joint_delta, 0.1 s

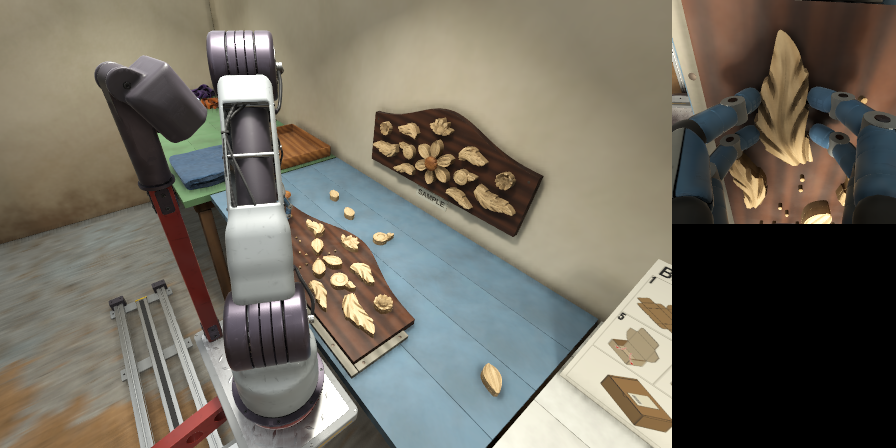R joints -64 34 106 0 41 61, 536 489 45, -1 -1 -100, 100 6 -1, 38, tips 19 -26 146, 18 28 146, -18 31 146, -18 -31 146. Torso joints 348. Base. Camera 203 -312 669, 47 64 -60, 81 -58 1

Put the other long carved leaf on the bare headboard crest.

R500504502500493501485t500509497i500486496m500485496r500516496 B500500500
